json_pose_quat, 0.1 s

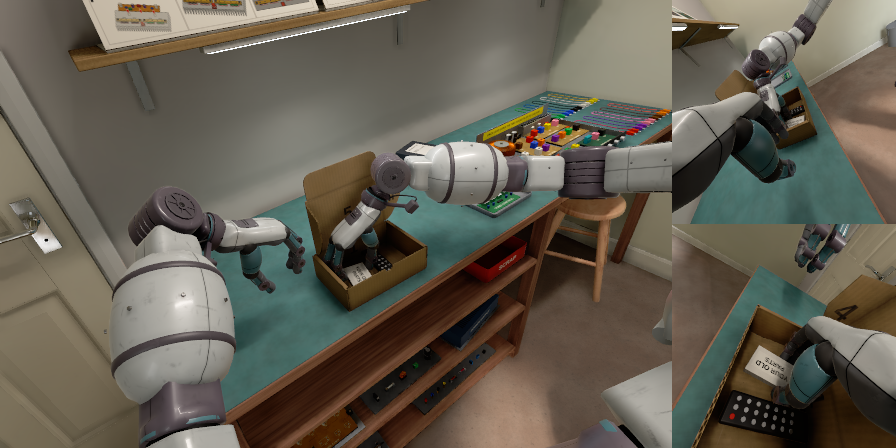R 740 123 823, -1 0 -100, 24 97 0, 50, tips 21 23 153, 30 93 154, 6 93 154. L 702 323 952, 2 -17 -99, -11 98 -17, 42, tips 21 -27 153, 29 -90 155, 6 -89 154. Base. Camera 159 499 1431, 72 -42 -56, -57 -82 -11
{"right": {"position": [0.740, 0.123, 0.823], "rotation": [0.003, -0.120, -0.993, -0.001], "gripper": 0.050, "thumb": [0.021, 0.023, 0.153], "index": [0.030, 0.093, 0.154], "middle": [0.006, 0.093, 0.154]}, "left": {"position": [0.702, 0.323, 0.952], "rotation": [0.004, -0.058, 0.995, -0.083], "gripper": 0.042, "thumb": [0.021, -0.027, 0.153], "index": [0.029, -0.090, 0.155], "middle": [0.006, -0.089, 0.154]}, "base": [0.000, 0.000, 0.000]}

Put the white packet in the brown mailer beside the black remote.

{"right": {"position": [0.740, 0.123, 0.822], "rotation": [0.003, -0.121, -0.993, -0.002], "gripper": 0.054, "thumb": [0.021, 0.019, 0.153], "index": [0.030, 0.096, 0.154], "middle": [0.006, 0.096, 0.154]}, "left": {"gripper": 0.043, "thumb": [0.021, -0.026, 0.153]}}
